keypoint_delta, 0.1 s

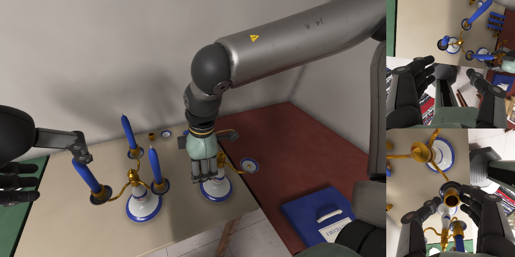R 19 408 292, 0 100 -1, 24 -1 -97, 38, tips 0 -29 145, 23 27 147, 0 27 147, -23 27 146. L -214 218 155, 1 94 34, 89 -17 42, 64, tips 0 42 145, 23 -40 147, 0 -40 147, -23 -40 147. Base. Camera 620, 0 66 75, 100 0 0

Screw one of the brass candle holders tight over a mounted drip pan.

R501500497470500490525501509t500499500i500500500m500500500r500500500 L500500500504499502496501498t500500500i500500500m500500500r500501500 B500500500
